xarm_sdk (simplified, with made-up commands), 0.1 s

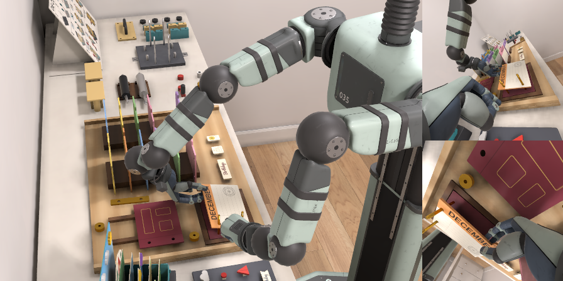R 414 -199 65, -93 32 -16, 10 -18 -98, 13, tips 13 26 105, 20 52 105, 5 52 105, -8 34 55. L 423 13 101, -21 -32 -92, -30 92 -25, 0, tips 18 -37 68, 14 -41 105, 5 -36 63, -8 -34 56. Base. Camera 905 812 1087, -36 -71 -60, -89 45 1
right.set_servo_cartesian([414.3, -199.1, 64.8, -99.3, 7.9, 69.5])
right.set_gripper_position(139)
right.move_thumb(12.8, 26.3, 104.5)
right.move_index(19.8, 52.0, 105.1)
right.move_middle(4.9, 52.1, 105.3)
right.move_ring(-8.3, 34.1, 54.6)
left.set_servo_cartesian([423.3, 13.3, 100.6, -165.0, -17.1, -166.4])
left.set_gripper_position(0)
left.move_thumb(17.8, -37.1, 67.8)
left.move_index(14.3, -40.6, 104.7)
left.move_middle(5.3, -36.3, 62.8)
left.move_ring(-8.2, -33.9, 56.1)
base.move(0.0, 0.0, 0.0)

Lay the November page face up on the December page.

right.set_servo_cartesian([418.2, -227.8, 65.2, -106.4, 7.6, 68.1])
right.move_thumb(12.8, 26.4, 104.5)
right.move_index(19.8, 52.2, 105.0)
right.move_middle(4.9, 52.0, 105.2)
right.move_ring(-8.3, 34.1, 54.8)
left.set_servo_cartesian([423.2, 13.1, 100.8, -165.1, -17.0, -166.4])
left.move_thumb(18.6, -37.0, 68.2)
left.move_index(13.7, -40.3, 104.7)
left.move_middle(5.4, -36.1, 63.2)
left.move_ring(-8.0, -34.1, 55.6)
